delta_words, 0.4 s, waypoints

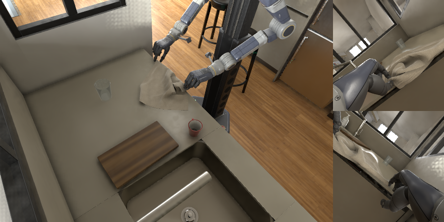R -33 845 1027, -38 82 -42, -55 -57 -61, 27, tips 15 17 124, 15 76 125, 6 43 74, -10 40 66, -22 39 60. L 120 818 780, -51 82 -26, 73 57 37, 0, tips 16 -39 123, 17 -54 123, 6 -45 63, -10 -42 56, -22 -42 51. Camera 1795, 1 79 61, 100 -2 0

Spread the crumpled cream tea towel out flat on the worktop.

R near 1 ccw 1 close 1t500500500i500497500m500500500r500500500l501500500 L up 13t500490496i501510496m500500500r500499499l500500500
